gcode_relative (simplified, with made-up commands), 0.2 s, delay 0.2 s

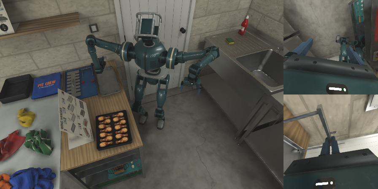R 4 -530 997, -95 -30 1, 0 0 100, 7. L 351 411 1099, 0 0 -100, 0 -100 0, 110. Base. Camera 1244 399 1998, -63 -26 -73, -33 94 -6

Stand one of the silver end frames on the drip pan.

T1 G91 G1 X-0.2 Y-0.1 Z-6.5 A0.0 B0.0 C0.0 S0.0
